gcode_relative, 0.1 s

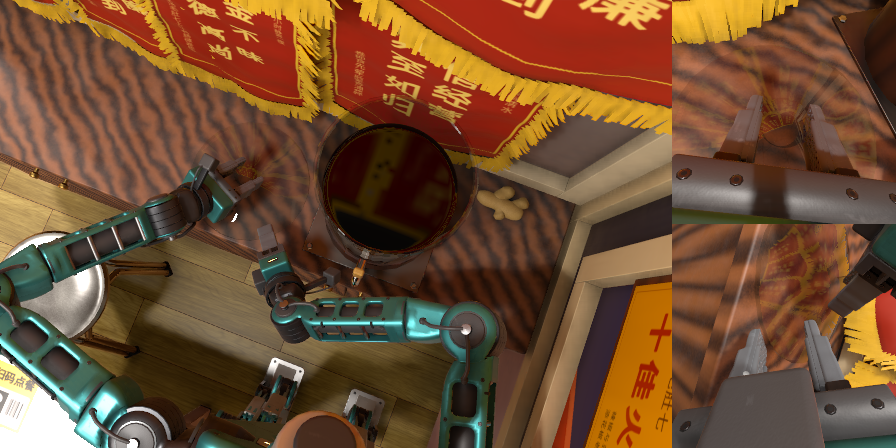R 385 207 55, 56 50 -66, 49 44 75, 39. L 488 295 58, 66 -35 -67, -46 -89 0, 41. Camera 293 28 1267, 14 6 -99, 36 -93 -1

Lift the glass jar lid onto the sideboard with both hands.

T1 G91 G1 X-0.5 Y-0.3 Z0.6
T2 G91 G1 X0.0 Y0.0 Z0.0 A0.0 B0.0 C0.0 S31.3
